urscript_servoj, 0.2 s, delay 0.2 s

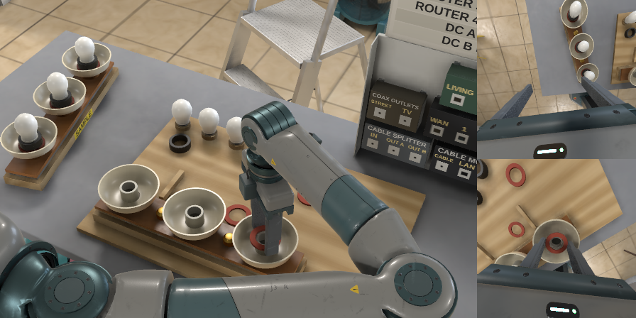R joints 93 68 -83 129 -83 97 -72, 449 -343 978, 0 0 -100, -72 -70 0, 57. L joints -28 135 37 90 129 -90 25, 564 409 1205, 0 0 -100, 0 -100 0, 128. Torso joints 664. Base. Camera -264 -633 1917, 65 31 -70, 43 -90 -1
servoj([1.6231, 1.1818, -1.4472, 2.2587, -1.4451, 1.6901, -1.2553]) # right
rq_move(142) # right
servoj([-0.4919, 2.3597, 0.6388, 1.5648, 2.2460, -1.5639, 0.4328]) # left
rq_move(0) # left
set_torso([0.664])
set_base([0.000, 0.000, 0.0000])

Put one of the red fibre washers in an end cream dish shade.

servoj([1.5991, 1.1856, -1.4565, 2.2628, -1.4722, 1.6710, -1.2583]) # right
rq_move(166) # right
